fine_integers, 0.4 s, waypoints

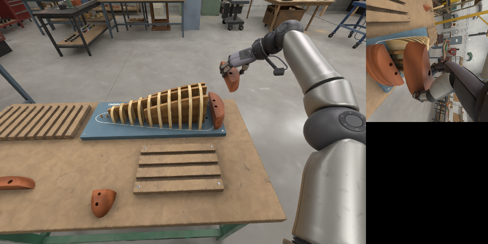R 659 -208 245, 50 3 -87, -1 100 3, 46, tips 12 8 105, 20 67 105, 5 67 105, -8 36 47. Base. Camera 132 -3 533, 69 -2 -72, -3 -100 0
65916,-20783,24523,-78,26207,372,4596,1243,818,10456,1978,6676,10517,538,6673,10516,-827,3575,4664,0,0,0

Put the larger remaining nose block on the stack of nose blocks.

66055,-19262,17254,-87,26223,276,3097,1335,2739,10239,1898,5787,10411,516,5680,10305,-825,3578,4657,0,-23,-1
